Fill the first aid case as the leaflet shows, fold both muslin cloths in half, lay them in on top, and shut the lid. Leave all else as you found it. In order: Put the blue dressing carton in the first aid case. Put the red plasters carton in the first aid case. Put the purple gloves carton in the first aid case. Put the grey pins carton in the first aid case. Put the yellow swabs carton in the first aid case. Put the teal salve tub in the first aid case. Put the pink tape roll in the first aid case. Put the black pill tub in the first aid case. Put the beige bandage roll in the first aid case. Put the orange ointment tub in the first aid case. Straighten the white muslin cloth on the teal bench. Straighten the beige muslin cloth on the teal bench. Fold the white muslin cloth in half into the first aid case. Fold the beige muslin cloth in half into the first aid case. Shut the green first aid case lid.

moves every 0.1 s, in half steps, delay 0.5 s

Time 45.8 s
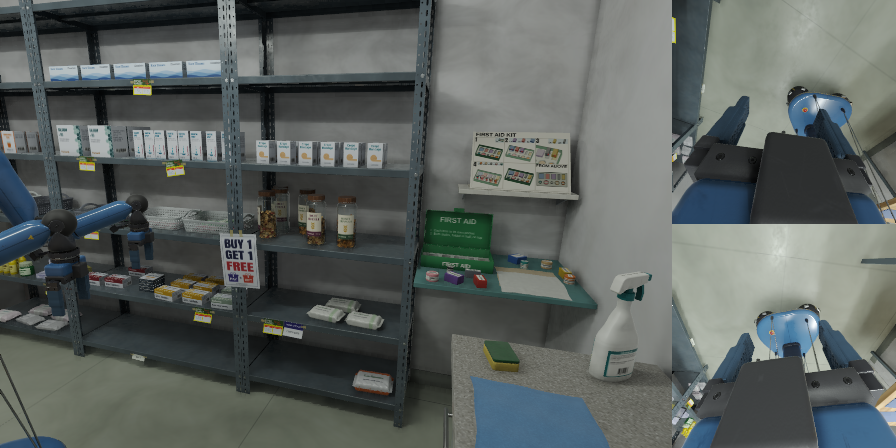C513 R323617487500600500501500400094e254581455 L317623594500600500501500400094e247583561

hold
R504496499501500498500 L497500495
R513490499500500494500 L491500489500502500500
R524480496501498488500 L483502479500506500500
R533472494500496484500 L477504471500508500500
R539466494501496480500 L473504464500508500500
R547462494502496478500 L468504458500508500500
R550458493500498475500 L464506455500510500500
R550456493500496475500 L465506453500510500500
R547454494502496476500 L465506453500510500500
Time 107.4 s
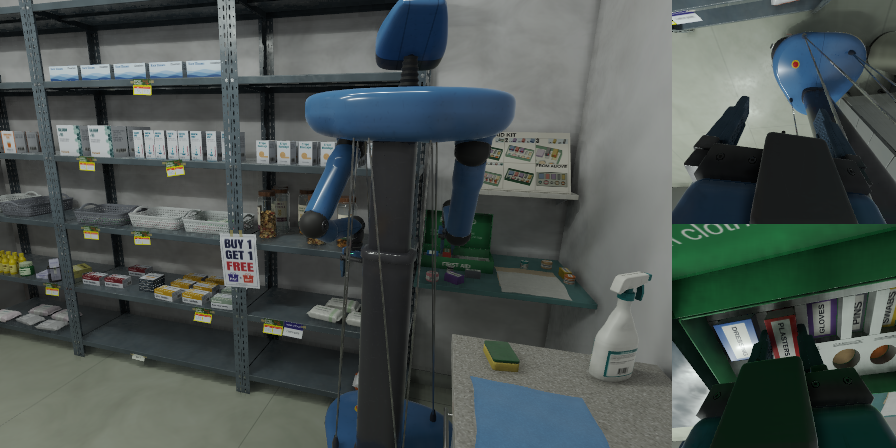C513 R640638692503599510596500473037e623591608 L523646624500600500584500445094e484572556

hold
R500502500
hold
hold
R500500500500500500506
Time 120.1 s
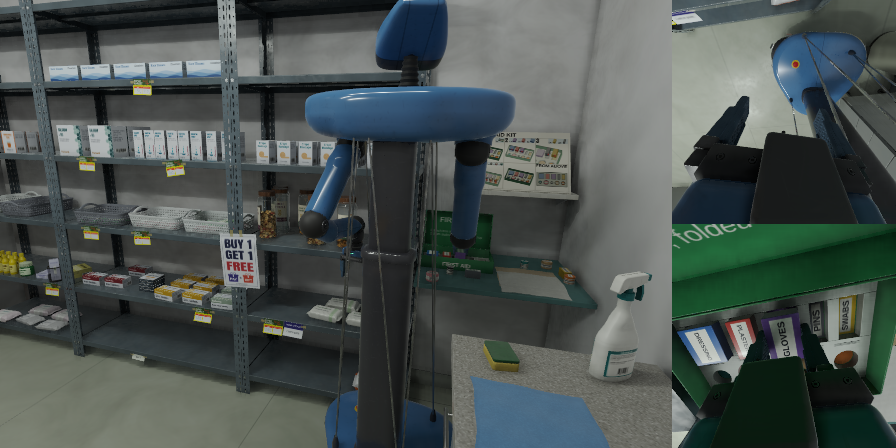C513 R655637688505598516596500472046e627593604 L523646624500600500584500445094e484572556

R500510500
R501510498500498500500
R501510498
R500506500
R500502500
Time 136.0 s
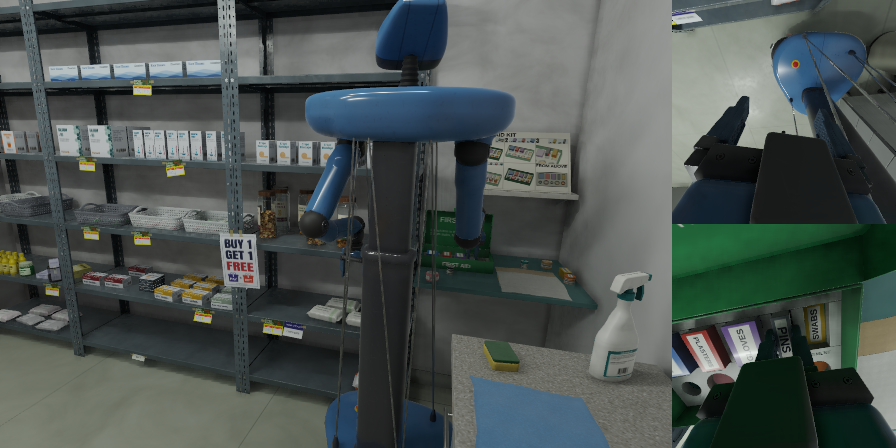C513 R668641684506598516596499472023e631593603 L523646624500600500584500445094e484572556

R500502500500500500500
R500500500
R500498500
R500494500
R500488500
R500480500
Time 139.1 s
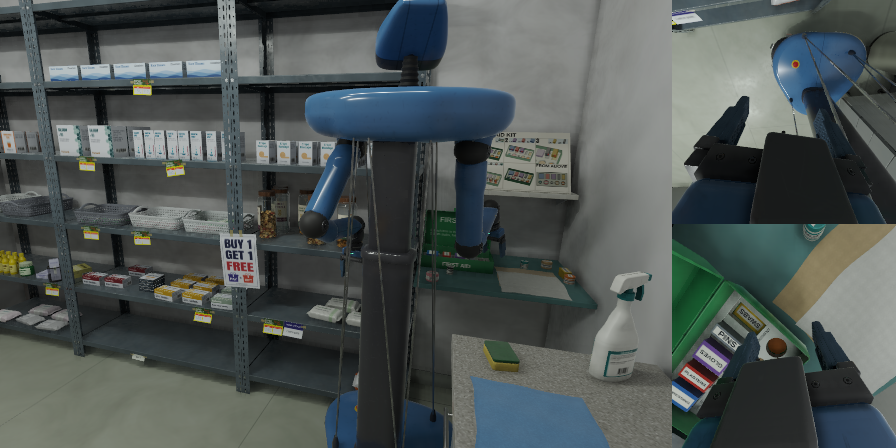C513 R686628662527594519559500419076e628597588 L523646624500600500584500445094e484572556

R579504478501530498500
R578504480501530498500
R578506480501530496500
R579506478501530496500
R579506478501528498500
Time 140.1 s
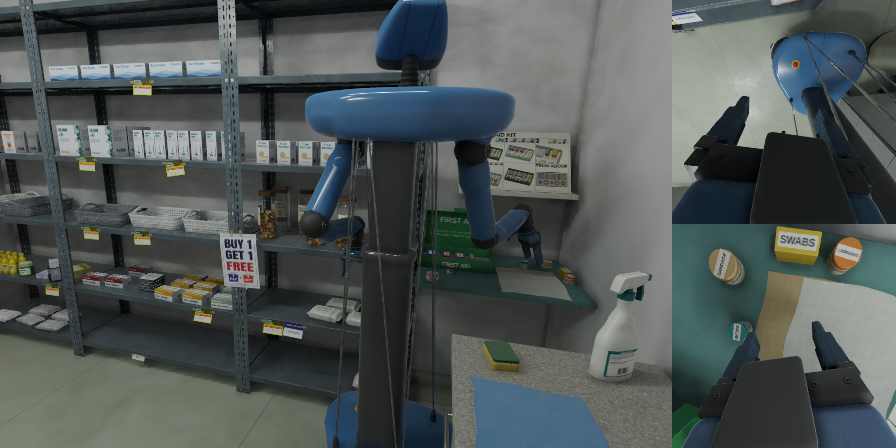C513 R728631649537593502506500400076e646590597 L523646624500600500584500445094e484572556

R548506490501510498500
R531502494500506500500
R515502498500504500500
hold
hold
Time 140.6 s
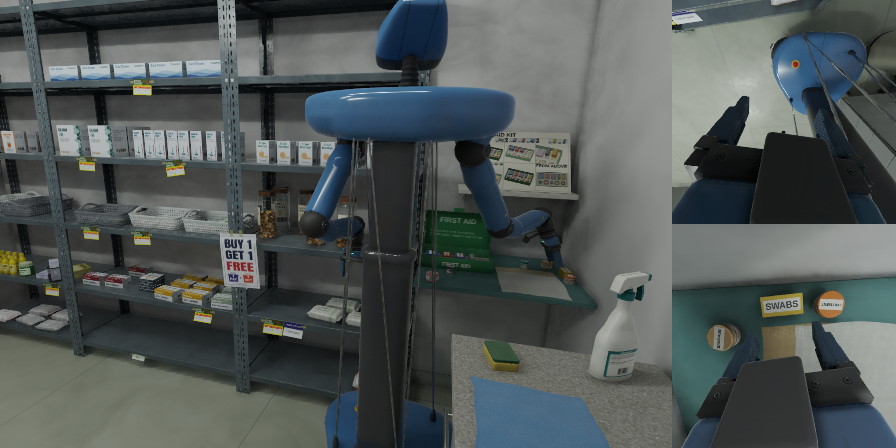C513 R749634644536593493484499401076e662580603 L523646624500600500584500445094e484572556

hold
R502504499502500499500
R507508498
R507506498
R506504500
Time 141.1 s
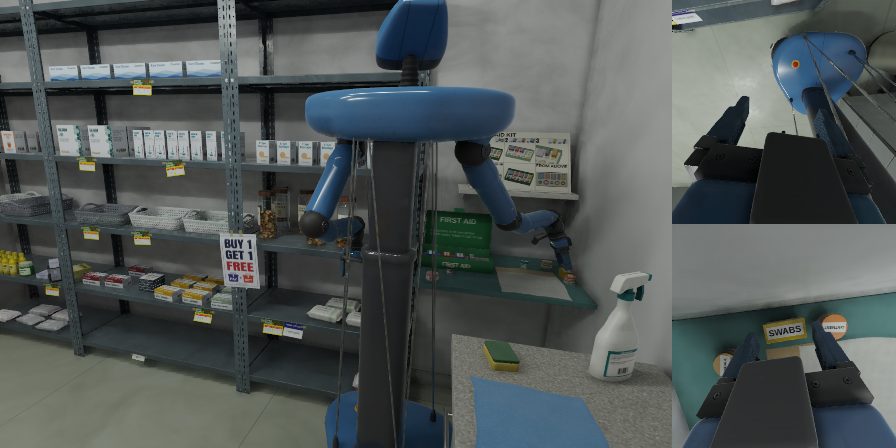C513 R757635643536593491478499403076e669574605 L523646624500600500584500445094e484572556

R502514501
R500522500
R500522500
R500518500
R500514500
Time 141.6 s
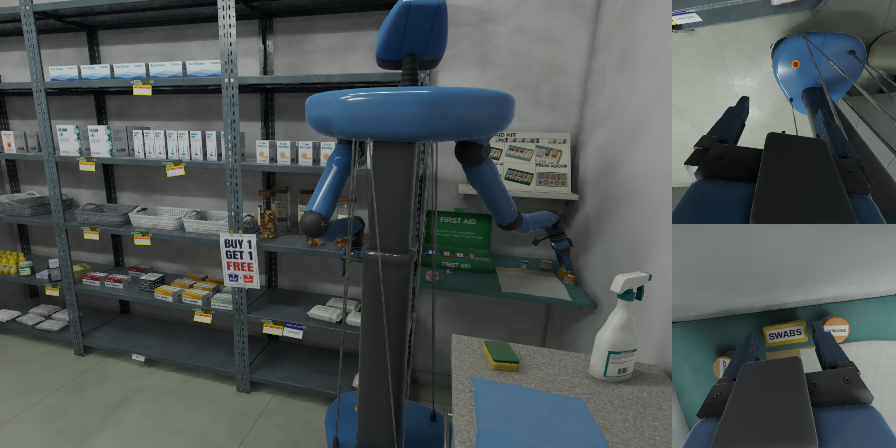C513 R758636643537593492478501403076e669574605 L523646624500600500584500445094e484572556

R500510500
hold
hold
R498500499500500500497
R498500499
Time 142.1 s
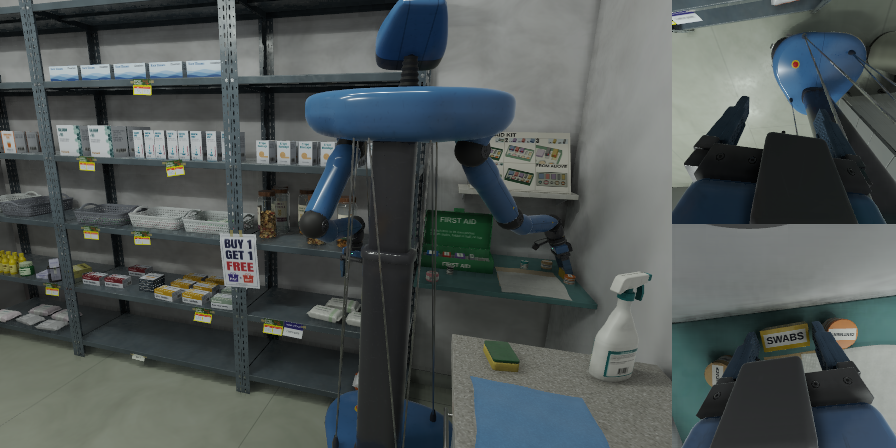C513 R759642643537593492478501403076e670573605 L523646624500600500584500445094e484572556

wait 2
R500500500500500500497
hold
R500498500500500500497
hold
R500500500500500500497
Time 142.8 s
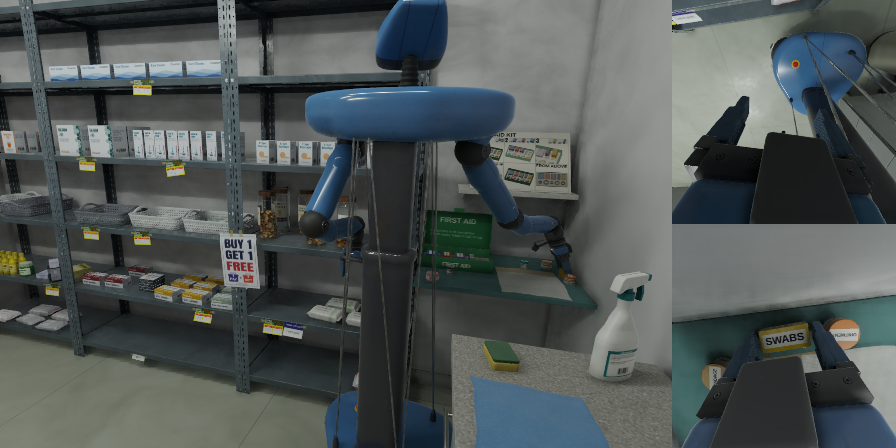C513 R759642643537593492478501403074e670573605 L523646624500600500584500445094e484572556

hold
R500500500500500500497
hold
R500500500500500500497
hold
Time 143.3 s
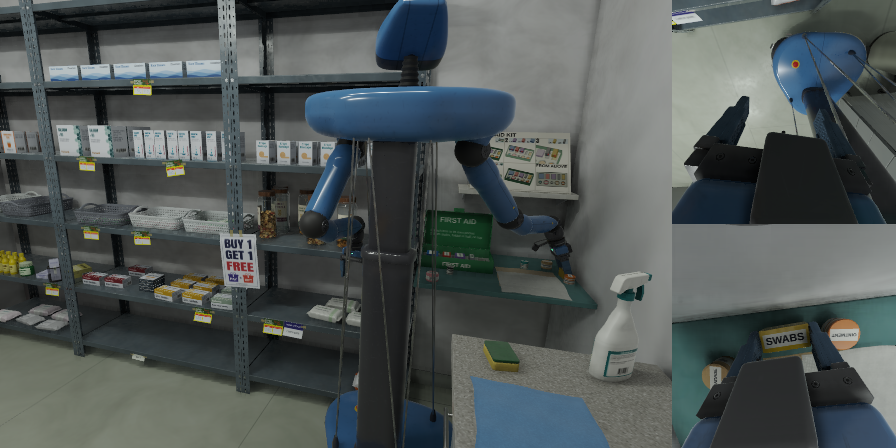C513 R759642643537593492478501403068e670573605 L523646624500600500584500445094e484572556

R500500500500500500497
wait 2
R498490501
R496476501
R491464502
R484458504500498500500
R468460510500496500500
R453466514500496500500
R441472517500494500500
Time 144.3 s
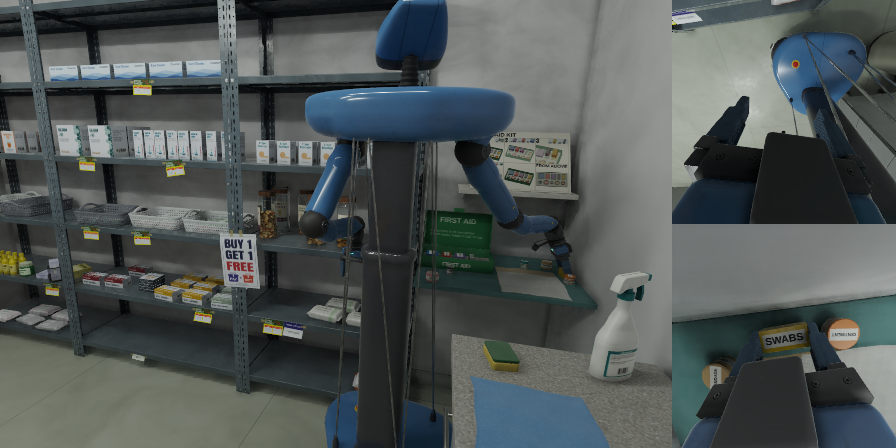C513 R758642643537593492478501403064e670573605 L523646624500600500584500445094e484572556

R435478518500494500500
R433480517499494502500
R435482518499494502500
R435486520498494499500
R433488519
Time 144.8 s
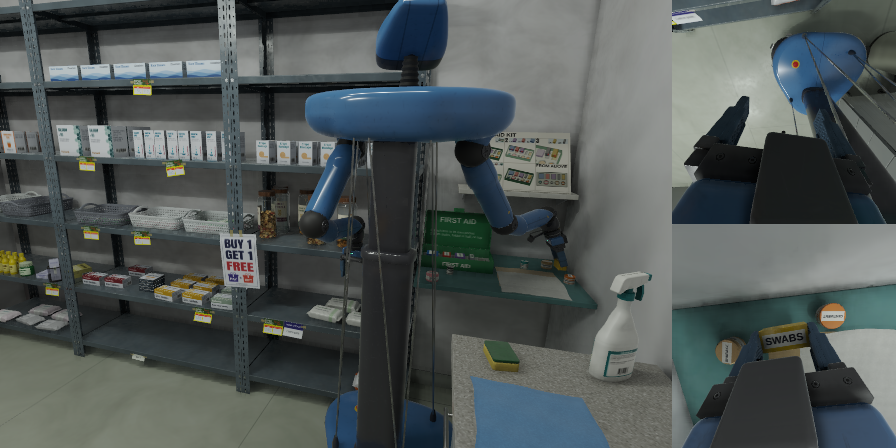C513 R753632644537593493480501402064e664579603 L523646624500600500584500445094e484572556

R431492517501498498500
R431494517501498498500
R431496517
R431496517500498500500
R431496517499498498500
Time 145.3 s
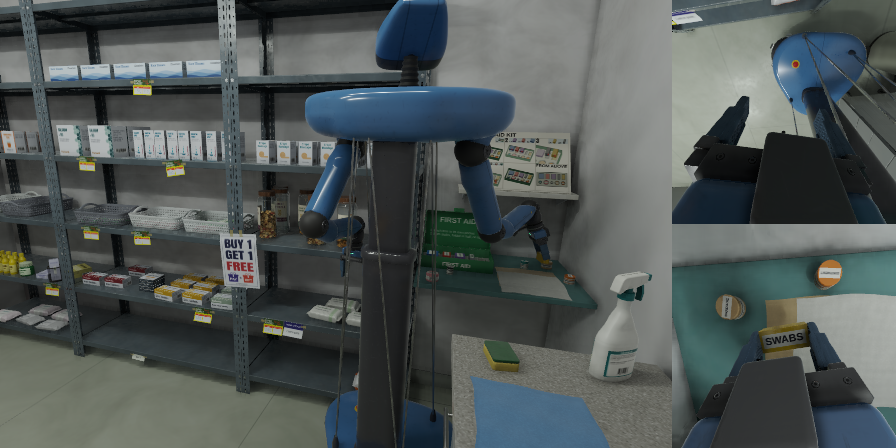C513 R735626649537593495486501401064e652587601 L523646624500600500584500445094e484572556

R431494519499498498500
R431496519
R433496517
R431498519500500500500
R432498521500502500500
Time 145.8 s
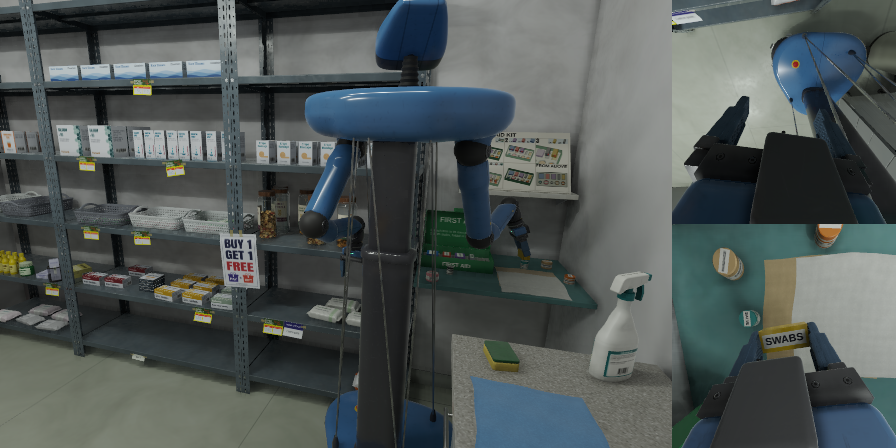C513 R714624655539592496488501401064e641592599 L523646624500600500584500445094e484572556

R432502521500504500500
R434502522500506500500
R441508526500506500500
R455514529500508500500
R477524539499512502500
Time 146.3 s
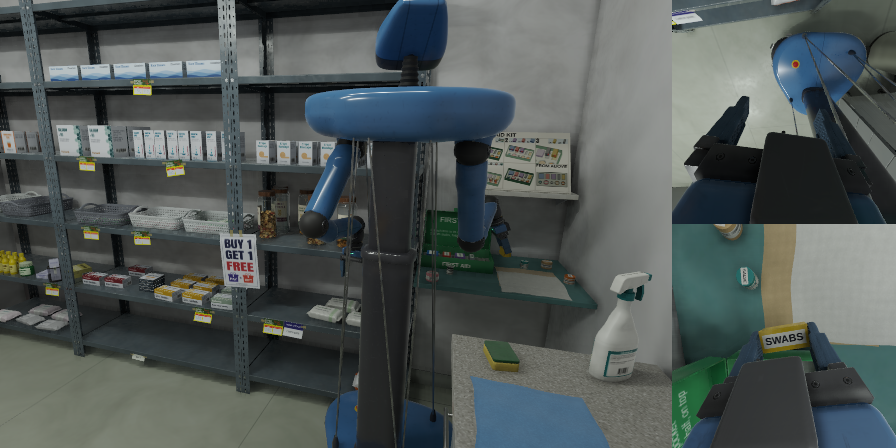C513 R695623660540591496489501401064e632594597 L523646624500600500584500445094e484572556

R496532546499514502500
R508530548501512502500
R513520545501510502500
R513510537501506502500
R510504525
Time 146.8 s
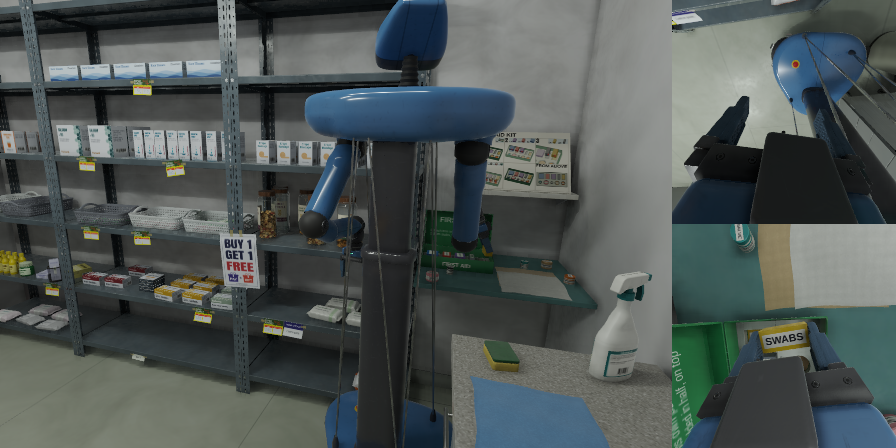C513 R679625666541591494483501401064e627595599 L523646624500600500584500445094e484572556

R503508511501502502500
R501512504
R500510500501500502500
hold
R501506498
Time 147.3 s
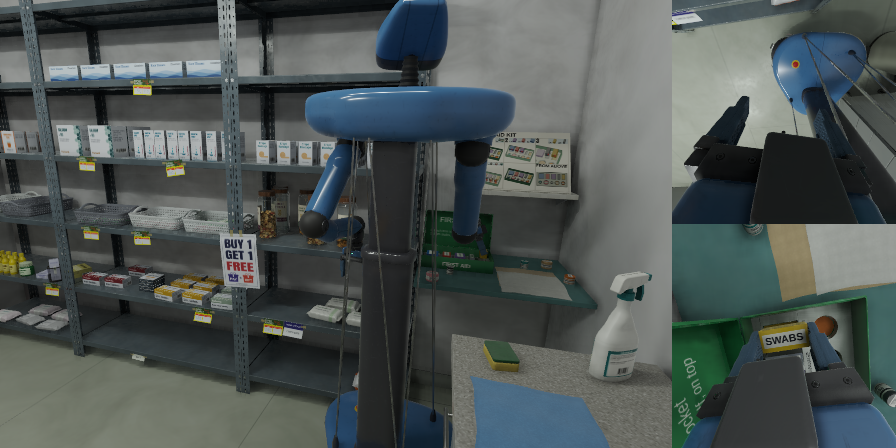C513 R680632679538592489473500404064e630589611 L523646624500600500584500445094e484572556

R500508500
R500506500
R500502500
hold
hold
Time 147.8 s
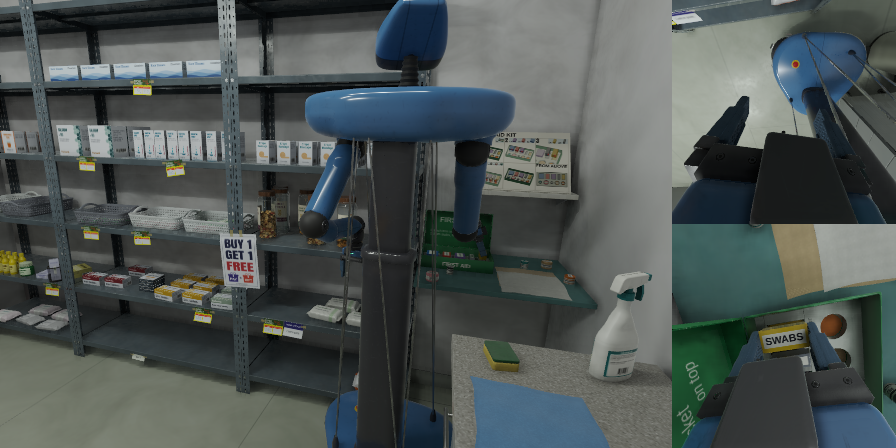C513 R681634680536593490472500404064e631588612 L523646624500600500584500445094e484572556

hold
R500502500
R501504498500498500500
R501506498
R501506498
R500508500
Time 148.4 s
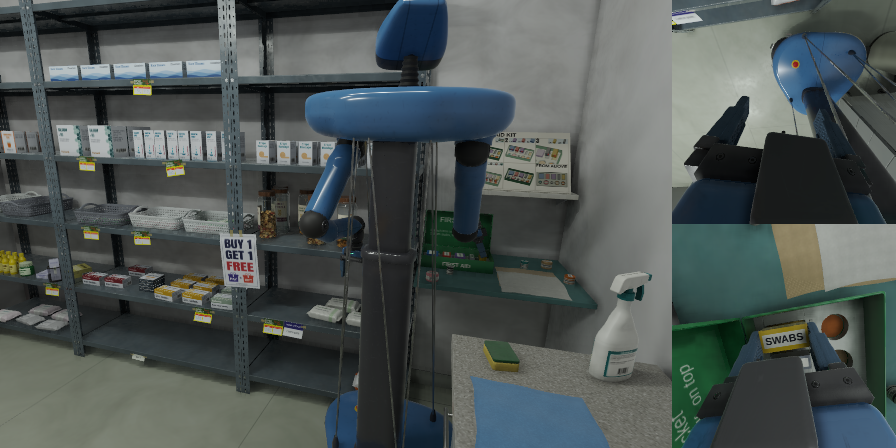C513 R681635680536593490472500404064e631589612 L523646624500600500584500445094e484572556

R500510500
R500510500
R500510500
R500510500
R500510500
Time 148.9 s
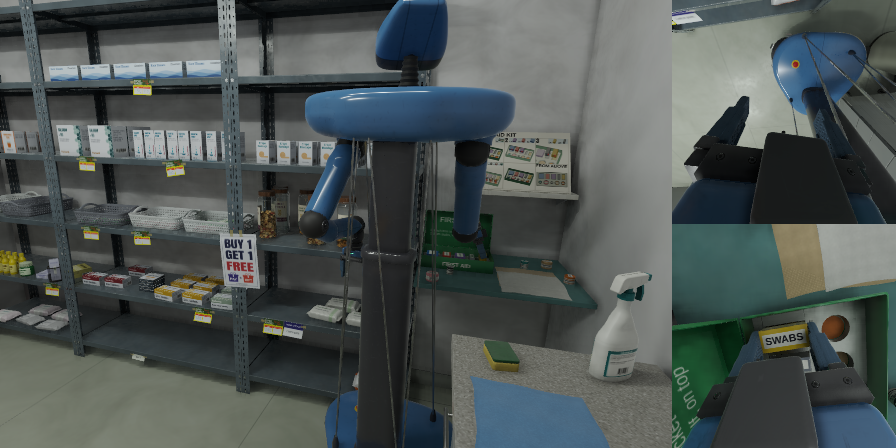C513 R681637680536593490473500404064e631589611 L523646624500600500584500445094e484572556

R498512499
hold
hold
hold
R500500500500500500504
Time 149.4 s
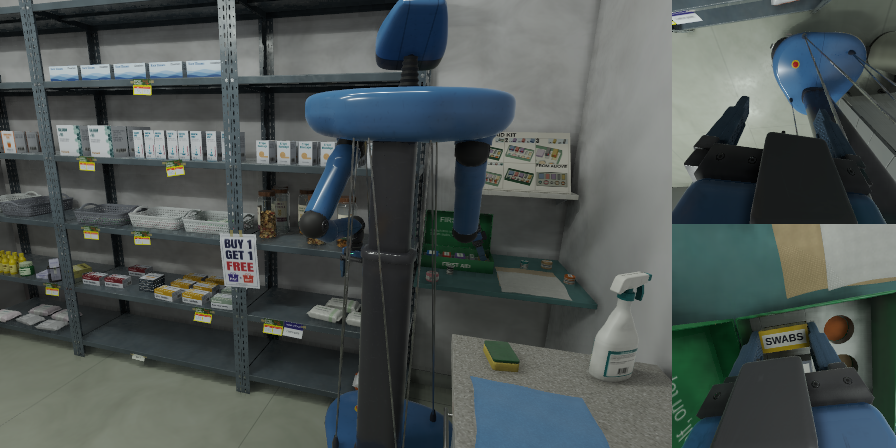C513 R681640680536593490473500404064e631589611 L523646624500600500584500445094e484572556

R501502498
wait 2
R501500498
R501496498
R500488500
R500480500
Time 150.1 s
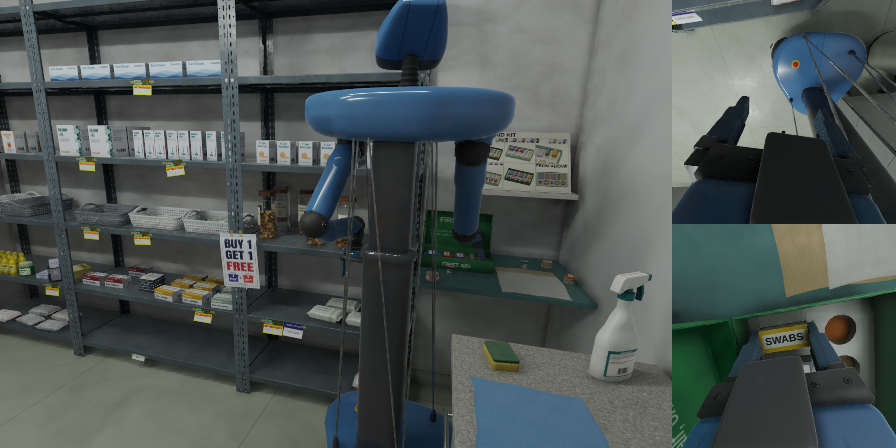C513 R681641680536593490473500404066e631589611 L523646624500600500584500445094e484572556

R500476500
R500474500
R500482500
hold
hold
R498496491500496500497
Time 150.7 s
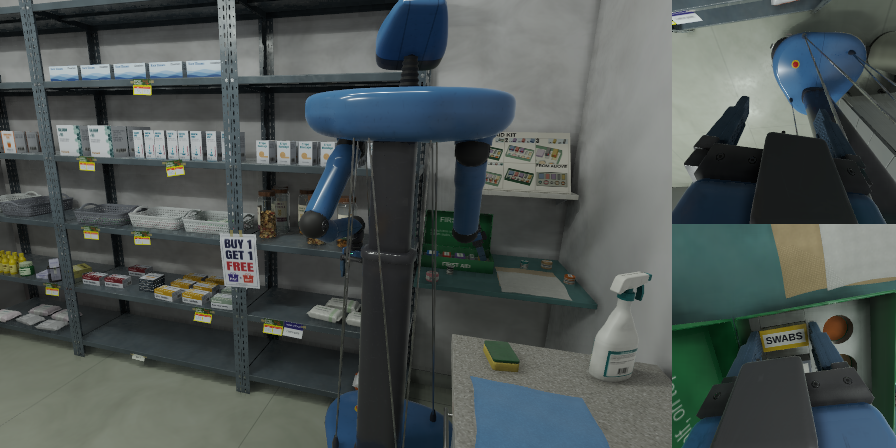C513 R681639680536593490473500404068e631589611 L523646624500600500584500445094e484572556

R497492481500490500500
R496488470500484500500
R495484464500480500500
R500482461500476500497
R506480464500474500500
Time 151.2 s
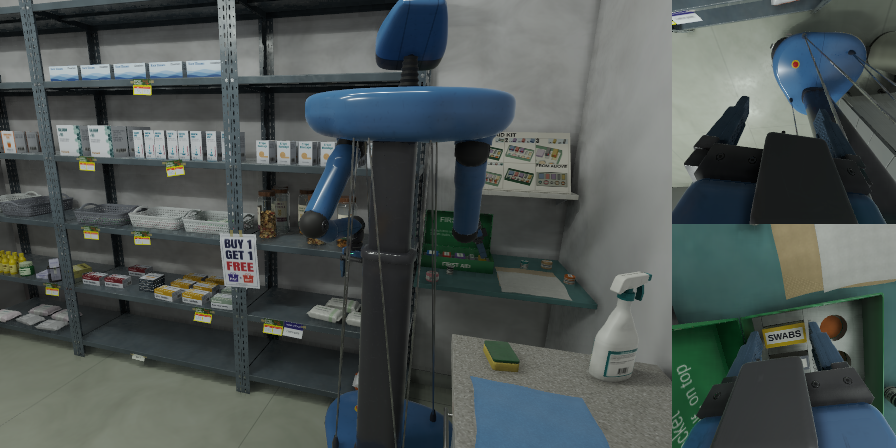C513 R681636680536593490473500404068e631589611 L523646624500600500584500445094e484572556

R512482470498472499497
R517484474498472499500
R524488482499472502500
R530492487499472502500
R536496491500470500500
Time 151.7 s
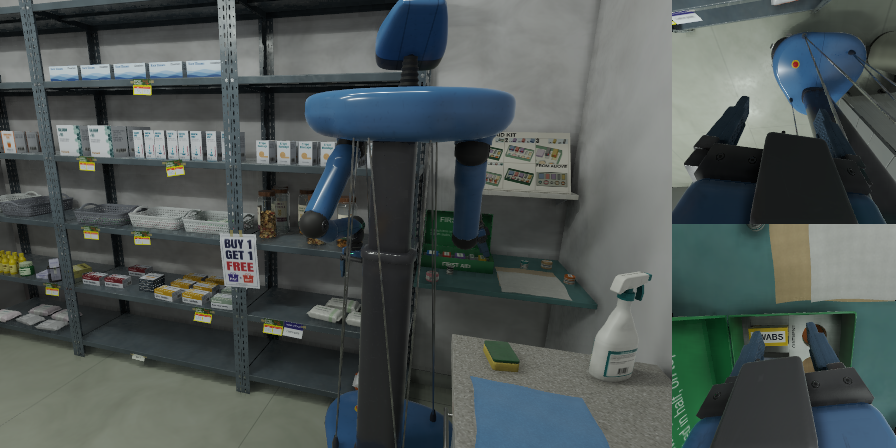C513 R680632672537593497489501401062e628594601 L523646624500600500584500445094e484572556

R539500494499470502500
R538500496498472501497
R538500496498472501500
R540502496499472502500
R540500496500472500500
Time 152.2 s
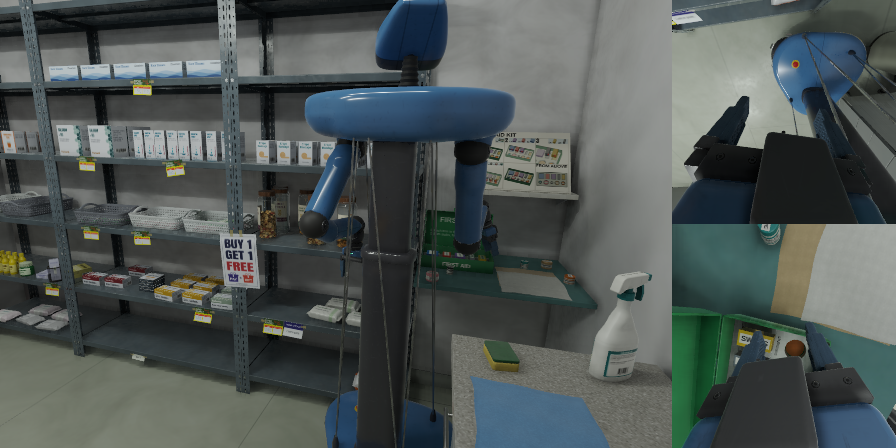C513 R685628665536593506516500401059e628596594 L523646624500600500584500445094e484572556

R539500494500472500500
R540500496499472502500
R543504501499472502500
R546508506499470502500
R548512513498470501500
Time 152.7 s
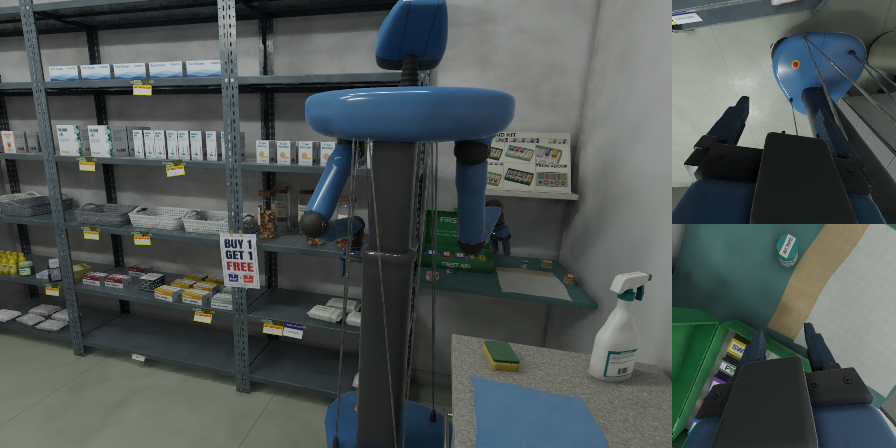C513 R695628664532594514541500409056e632595593 L523646624500600500584500445094e484572556

R551514518498472501500
R553514518498472501500
R551514518498472501500
R547514517500474500500
R540512513500478500500
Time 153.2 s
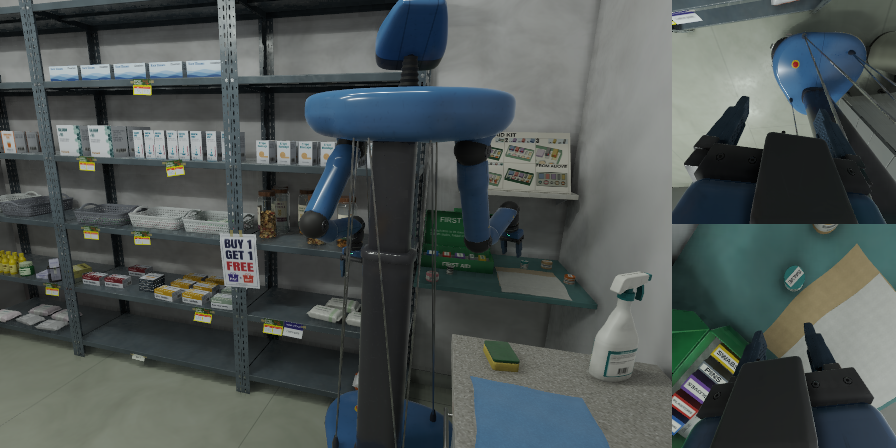C513 R708629664525594523566500425056e639593595 L523646624500600500584500445094e484572556

R530508510500484500500
R521504508500490500500
R510502503
R502500501500498500500
hold
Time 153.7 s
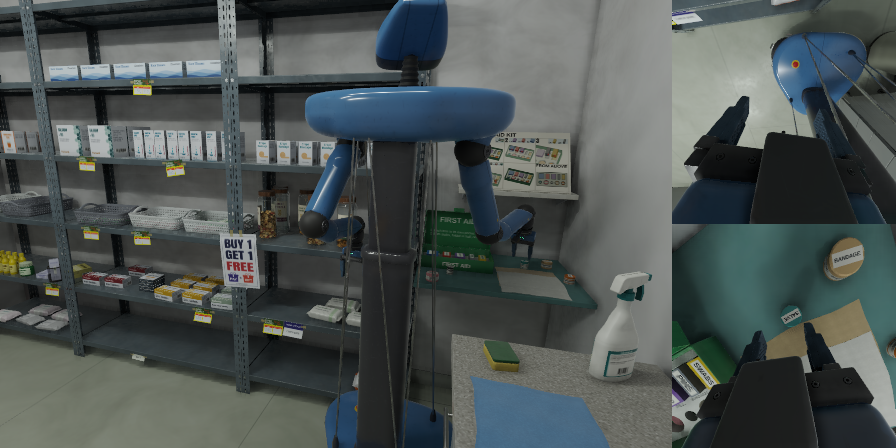C513 R722634669517595527584500446056e652587601 L523646624500600500584500445094e484572556

hold
hold
R501504504500492500500
R500506506500482500500
R500506506500478500500
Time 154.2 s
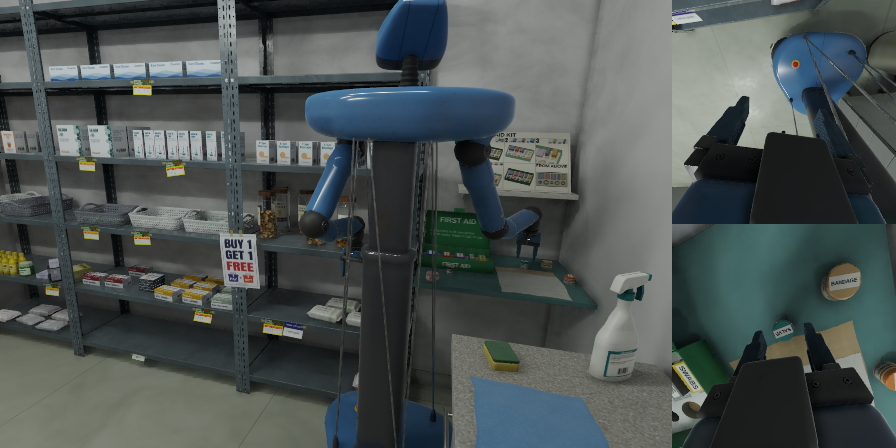C513 R727635671514595528589500454056e657583604 L523646624500600500584500445094e484572556

R499508504498478499500
R499516502
R500522500500496500500
R500520500
R500518500
R500514500
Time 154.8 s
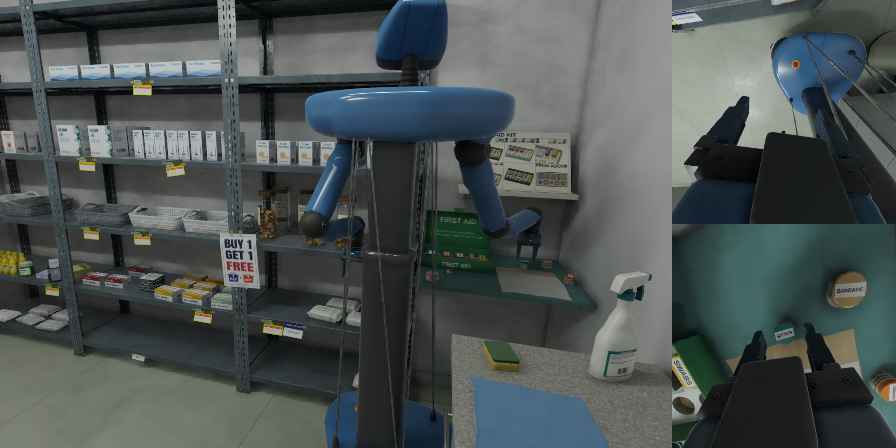C513 R727636672511595529593500464056e658582605 L523646624500600500584500445094e484572556

R500510500
hold
hold
R500498500500500500497
hold
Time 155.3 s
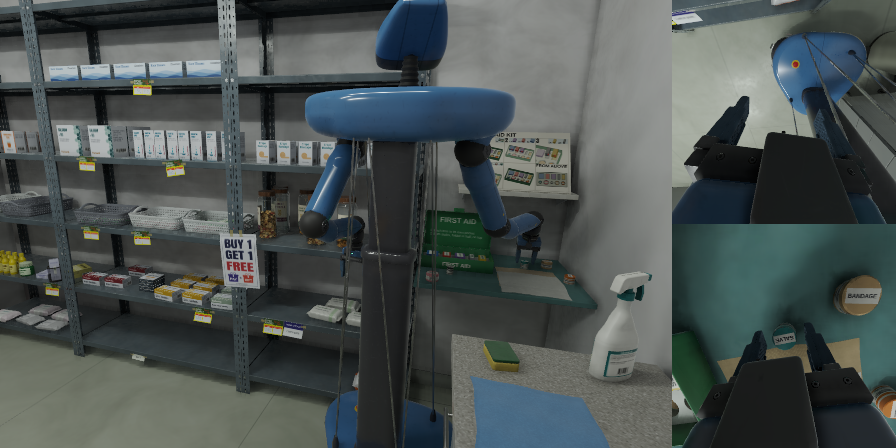C513 R727641672510595529595500469056e659581605 L523646624500600500584500445094e484572556

hold
R500500500500500500497
hold
R500500500500500500497
hold
R500500500500500500497
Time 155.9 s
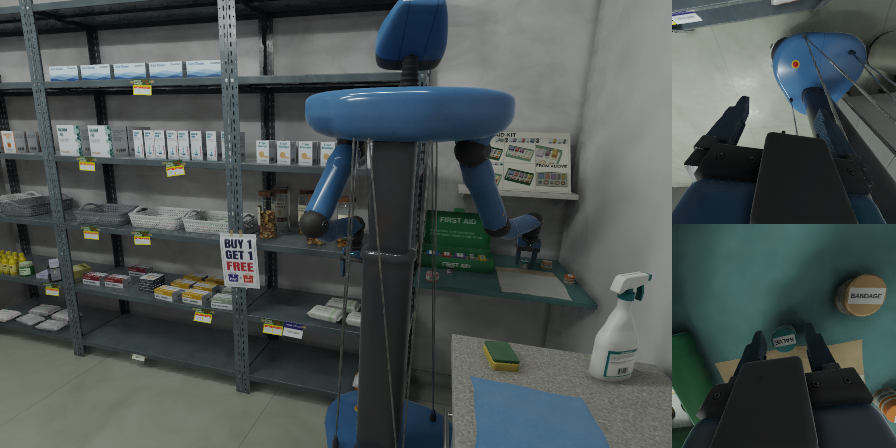C513 R727642672509595529595500469053e659581605 L523646624500600500584500445094e484572556

hold
R498498499500500500497
hold
R500500500500500500497
hold
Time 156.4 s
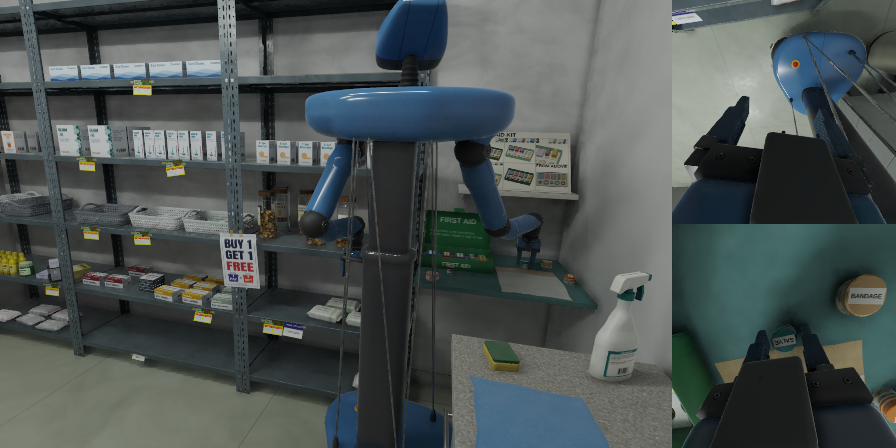C513 R727643672509595529595500469046e659581605 L523646624500600500584500445094e484572556

R500500500500500500497
hold
R500500500500500500497
hold
R500498500500500500497
